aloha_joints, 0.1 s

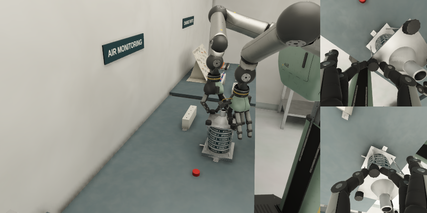R joints 112 25 -116 118 -62 12 -6, 441 -76 193, -3 8 -100, -99 -11 2, 24, tips 0 -20 144, 23 78 146, 0 21 147, -23 78 145. L joints 116 24 -118 131 -58 5 -61, 383 68 192, 2 -9 -100, 27 -96 9, 24, tips 0 22 145, 23 -82 144, 0 -20 146, -23 -81 144. Torso joints 780. Base. Camera 721 896 681, -2 -90 -43, -100 3 -1
[2.027, 0.414, -2.052, 2.280, -1.012, 0.091, -1.064, 0.19, 0.000, 0.022, 0.145, 0.023, -0.082, 0.144, 0.000, -0.020, 0.146, -0.023, -0.081, 0.144, 1.958, 0.444, -2.021, 2.054, -1.083, 0.210, -0.100, 0.19, 0.000, -0.020, 0.144, 0.023, 0.078, 0.146, 0.000, 0.021, 0.147, -0.023, 0.078, 0.145, 0.780, 0.000, 0.000, 0.000]

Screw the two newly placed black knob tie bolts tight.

[1.989, 0.429, -2.013, 2.273, -1.053, 0.086, -0.584, 0.23, 0.000, 0.025, 0.145, 0.023, -0.082, 0.144, 0.000, -0.022, 0.146, -0.023, -0.080, 0.144, 1.990, 0.432, -2.060, 2.061, -1.043, 0.217, -0.579, 0.23, 0.000, -0.023, 0.144, 0.023, 0.079, 0.146, 0.000, 0.024, 0.147, -0.023, 0.078, 0.146, 0.780, 0.000, 0.000, 0.000]
